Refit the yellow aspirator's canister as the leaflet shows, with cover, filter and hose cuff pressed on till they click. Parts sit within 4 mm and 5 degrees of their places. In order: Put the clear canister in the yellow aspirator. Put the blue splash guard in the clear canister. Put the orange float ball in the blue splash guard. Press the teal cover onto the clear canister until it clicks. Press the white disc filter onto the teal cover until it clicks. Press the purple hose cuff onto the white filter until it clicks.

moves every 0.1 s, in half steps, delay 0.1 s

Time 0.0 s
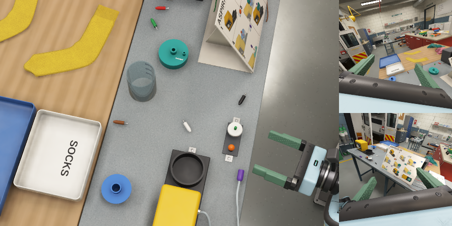C568 R669817516408530473463461584110e741874537 L552785342409509540540543581110e614852296

hold
B503503500
B510509500
B519517500
B527524500
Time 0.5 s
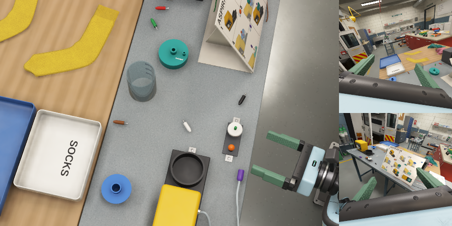C568 R666817516408529473463461584110e739874536 L550784341409508540540543581110e612852295

B531528500
B532528500
B528526500
B522520500
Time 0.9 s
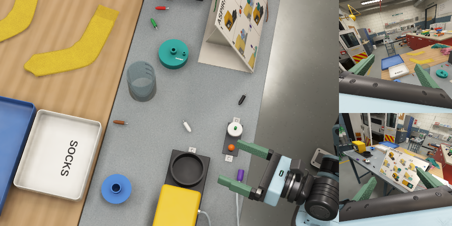C568 R648817510408530473463461584110e722874531 L531785335409509540540543581110e596852290

B513512500
hold
hold
hold
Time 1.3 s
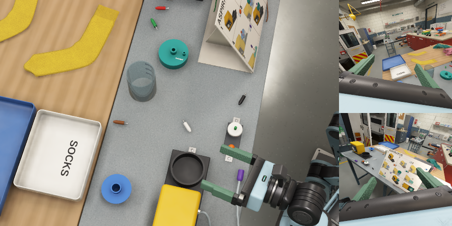C568 R641817508408530473463461584110e714874528 L524785333409509540540543581110e587852287

hold
hold
hold
hold
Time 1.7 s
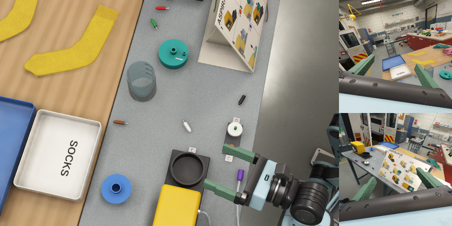C568 R642817508408530473463461584110e714874529 L525785333409509540540543581110e588852287

L492508511505502495500
L478522522510506488500
L460538542516510479500
L451550560521512471500
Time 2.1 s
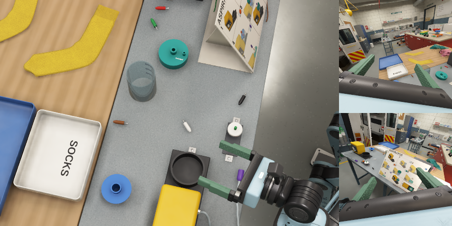C568 R642817508408530473463461584110e714874529 L522788337411512544545536582110e587852288

L448558576524512468500
L448562584522514465500e479486513
L453560591521514463500e470486521
L460558596519512465500e459492535
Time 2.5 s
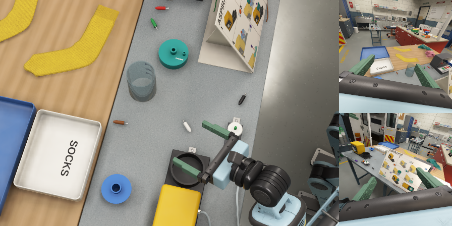C568 R642817508408530473463461584110e714874529 L510801354421525555559509581110e584850289

L468556600514510466500e453504548
L474554601512510468500e448512564
L482552602510510469500e448516574
L487554605508508469500
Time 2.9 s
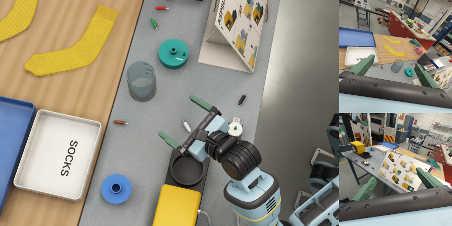C568 R642817508408530473463461584110e714874529 L503813376434538564564484575110e574850300

L493552606503506470500
L497552605501506472500
L502552604499504473500
L506556603495502473500
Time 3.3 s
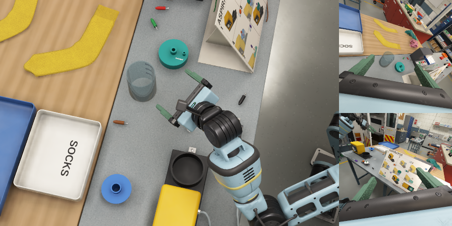C568 R642817508408530473463461584110e714874529 L502825399447550568562468572110e565853317

L510558601490500474500
L512562602489498474500
L513564596486494477500
L512568590481490480500
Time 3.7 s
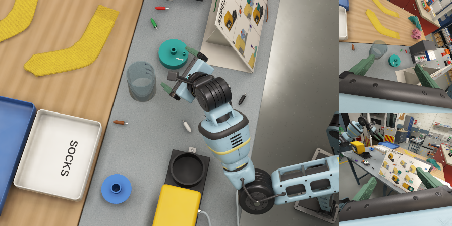C568 R642817508408530473463461584110e714874529 L504839422458565564554461575110e559853335

L509568577478484486500
L503566564475480489500
L490562545474476495500
L477552524473472501500
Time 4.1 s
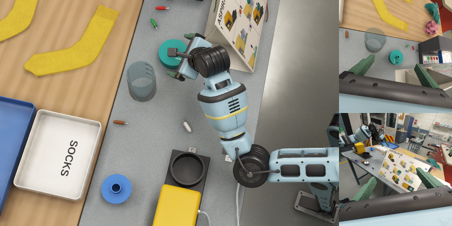C568 R642817508408530473463461584110e714874529 L505853438458579546540470587110e557852352

L463536501474468510500
L450524485475464516500
L440514471478464520500e496472522
L437512466482470521500e493464507
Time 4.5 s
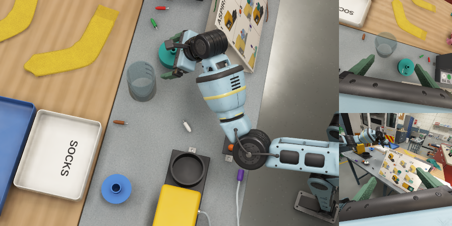C568 R642817508408530473463461584110e714874529 L496861438444581518517491598110e557848363

L440532471487478516500e496478501
L450554483494488509500e498494502
L469552494497496504500e500498500
L482534499
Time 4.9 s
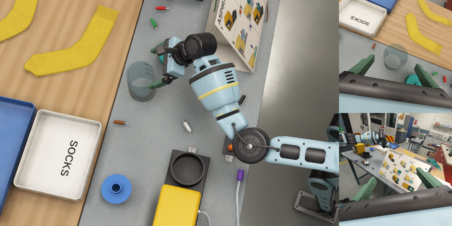C568 R642817508408530473463461584110e714874529 L484869432434576502504500600110e556843365

L494518501
hold
L500500500
hold
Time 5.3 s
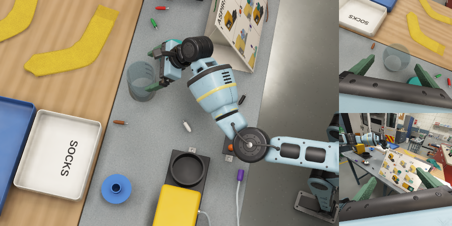C568 R642817508408530473463461584110e714874528 L483873432434575502504500600110e556844365

hold
L496506501
L489516504502500500500
L483530505
L477540506
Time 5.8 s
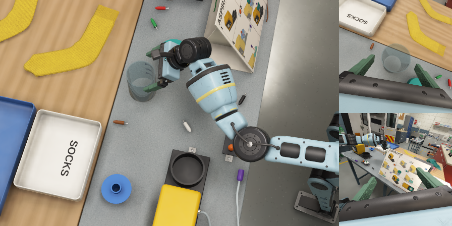C568 R642817508408530473463461584110e714874528 L481875433434575503504500600110e557844365

L475546506e505502519
L475544504e503496519
L478534500e503498517
L484524501
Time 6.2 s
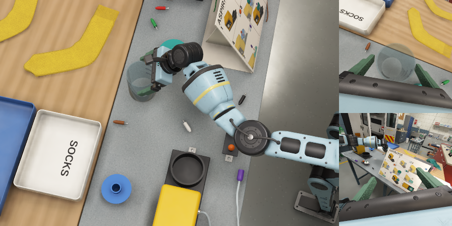C568 R642817508408530473463461584110e714874529 L476885434434575503504500600110e558845370

L488516500
L494508501
hold
L500500500
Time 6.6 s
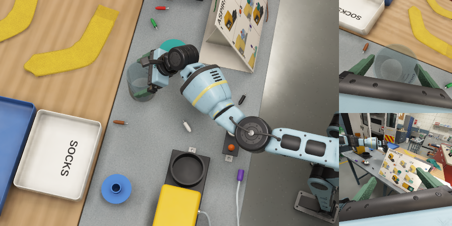C568 R642817508408530473463461584110e714874528 L473887434434575503504500600110e558845372

L500500500500498500476
hold
hold
hold
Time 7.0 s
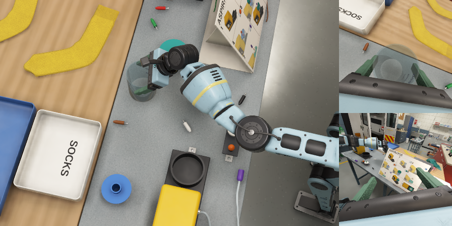C568 R642817508408530473463461584110e714874528 L473887434434575502503500600092e559845373

hold
L500500500500500500494
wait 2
L500498500500508500500
L500498502500518502500
L500496502500530502500
L502494502500540500500
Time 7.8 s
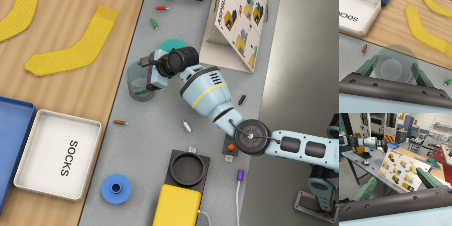C568 R642817508408530473463461584110e714874528 L473887434434575508513500599091e558846370

L501494504500548500500
L501498506500552500500
L503500505502554500500
L503500505502554500500
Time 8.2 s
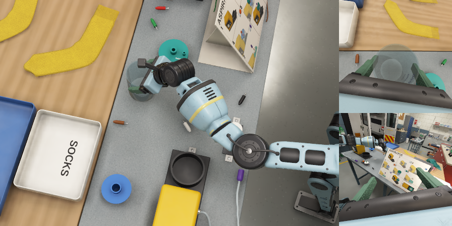C568 R642817508408530473463461584110e714874528 L474887435442575531547500588091e556847361

L504500503500550500500
L504500503500544502500
L502502502500532502500
L500504502500520500500
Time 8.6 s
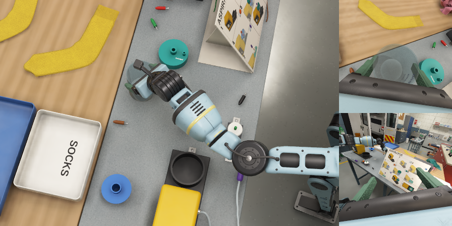C568 R642817508408530473463461584110e714874528 L474887436456575550575500566091e556847357

L502502502500510500500
L502500500500504502519
hold
hold
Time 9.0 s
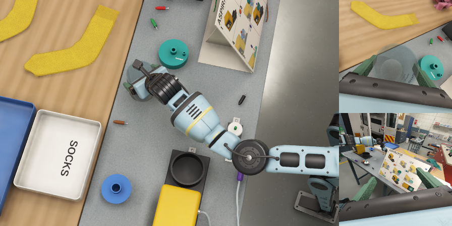C568 R642817508408530473463461584110e714874528 L475887436459574553579500561098e556847357

hold
L498500500500498498500
L498500498498492498500
L500498500498484500500
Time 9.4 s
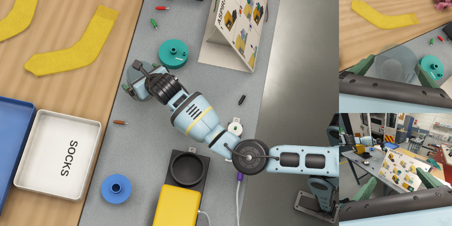C568 R642817508408530473463461584110e714874528 L474887436459575552579500562110e556847358

L498496498500472500500
L496494497500460500500
L497496495500452500500
L498500498500448500500
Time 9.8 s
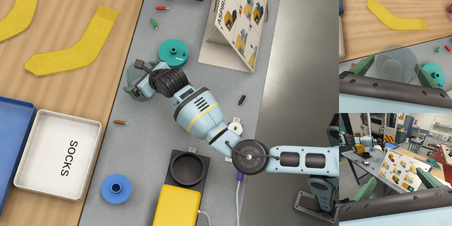C568 R642817508408530473463461584110e714874528 L474887435450575543565500576110e556847357

L497502495500446500500
L497502495500446500500
L499502496500448500500
L500502498500456500500
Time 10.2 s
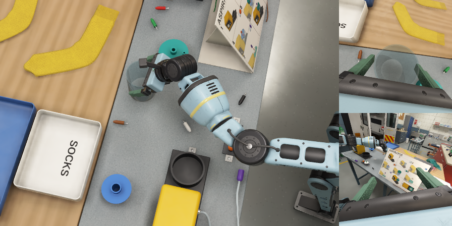C568 R642817508408530473463461584110e714874528 L473887434436575517525500597110e557846363

L498502498500468498500
L499504496500480498500
L500504498500490500500
L500502500500496500476
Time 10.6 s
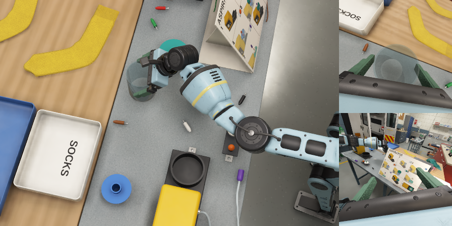C568 R642817508408530473463461584110e714874528 L473887434434575504505500600110e558845372

L500500500500500500500
hold
hold
hold
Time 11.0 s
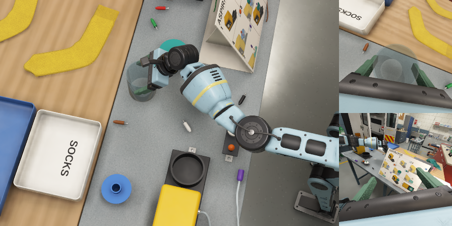C568 R642817508408530473463461584110e714874528 L473887434434575503504500600092e558845372

L500500500500500500493
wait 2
L500494500
L500484498
L506468491
L514460478500502500500
L526460456500506500500
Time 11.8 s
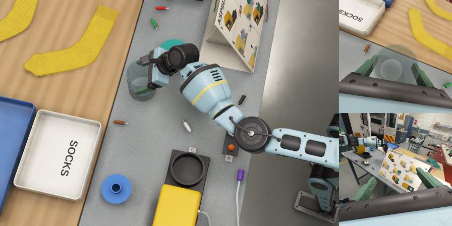C568 R642817508408530473463461584110e714874528 L474884433434575503504500600092e558844371

L538468434500508500500
L549474417500508500500
L557476409500510498500
L560480405500510498500
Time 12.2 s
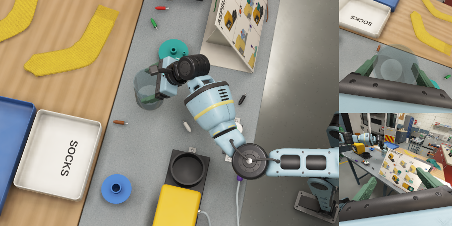C568 R642817508408530473463461584110e714874528 L480877422434575506508500600092e555844349

L558484405498510498500
L557490407498510500500
L557492407500510500500e537482387
L560496405500512498500e547478387
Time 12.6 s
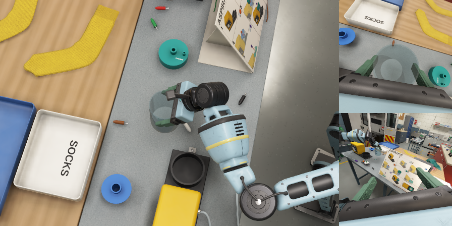C568 R642817508408530473463461584110e714874528 L494872399434575511517500599092e560844323

L561496401500512498500
L560496403500510498500
L557498407500510500500
L555498410500510500500
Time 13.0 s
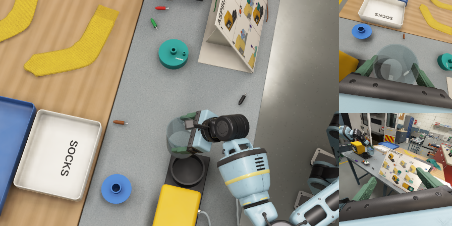C568 R642817508408530473463461584110e714874529 L507871378436575517525500597092e572839299

L549498417500510498500
L537496442
L522498465498504500500
L509500485
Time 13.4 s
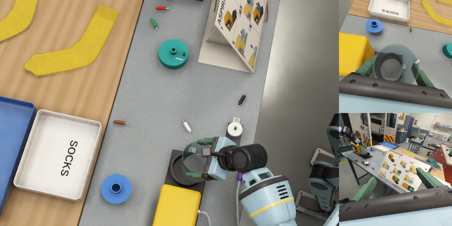C568 R642817508408530473463461584110e714874529 L518870361437575521531499595092e589831282

L501500494500500500500
hold
L500500500
hold
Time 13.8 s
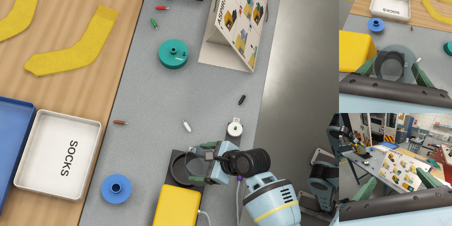C568 R642817508408530473463461584110e714874529 L519871359437575521532500595092e591830280

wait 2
L491500504
L480502509
L467506514
L460512517
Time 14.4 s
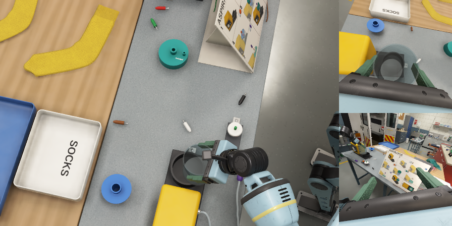C568 R642817508408530473463461584110e714874529 L517871360438575521532500595092e589831281

L469520515
L482528507
L493534503
L500538500
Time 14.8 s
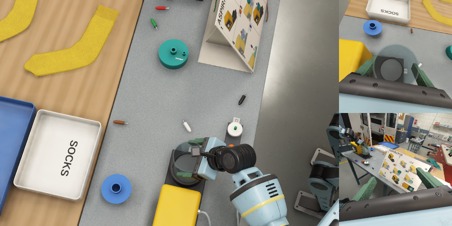C568 R642817508408530473463461584110e714874529 L510875363438575521532500595092e584834285

L500536500
L500530500
L500518500
L502510500
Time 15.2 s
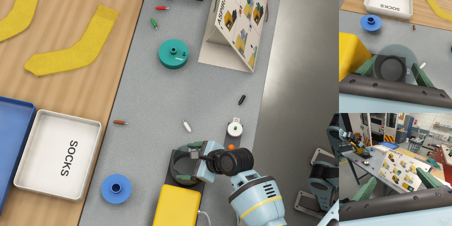C568 R642817508408530473463461584110e714874529 L510883363437575521532500595092e584836286

hold
L500502500
hold
hold
L500502500500500500518
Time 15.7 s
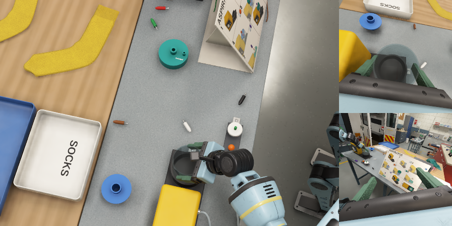C568 R642817508408530473463461584110e714874529 L510884363437575521532500595092e584837286

hold
hold
hold
L500500500
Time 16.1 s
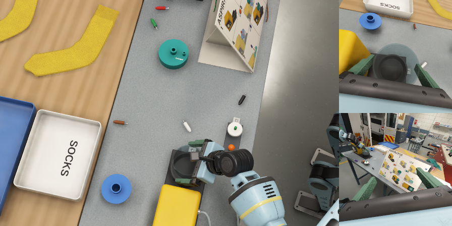C568 R642817508408530473463461584110e714874529 L510884363437575521532500595110e584837286

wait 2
L502492498
L507480497
L513462494
L519450493
L520444491
